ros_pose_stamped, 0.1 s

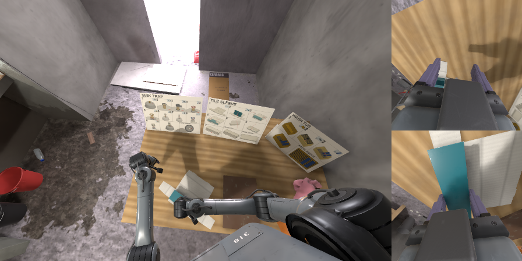R 180 64 68, 0 0 -100, 48 -88 0, 58. L 446 147 145, 0 0 -100, 50 -87 0, 76. Base. Camera 213 -27 989, 36 -18 -91, -45 -89 0
right_pose: {position: {x: 0.1799, y: 0.0637, z: 0.0677}, orientation: {x: -0.969, y: -0.249, z: 0.000, w: 0.001}}
right_gripper: {position: 0.0575}
left_pose: {position: {x: 0.4464, y: 0.1474, z: 0.1452}, orientation: {x: 0.966, y: 0.259, z: 0.001, w: 0.001}}
left_gripper: {position: 0.0760}
base: {forward: 0.0000, left: 0.0000, turn_left: 0.000}

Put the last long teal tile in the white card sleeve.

right_pose: {position: {x: 0.1799, y: 0.0636, z: 0.0657}, orientation: {x: -0.968, y: -0.249, z: -0.001, w: 0.002}}
right_gripper: {position: 0.0477}
left_pose: {position: {x: 0.4465, y: 0.1473, z: 0.1453}, orientation: {x: 0.966, y: 0.259, z: 0.001, w: 0.001}}
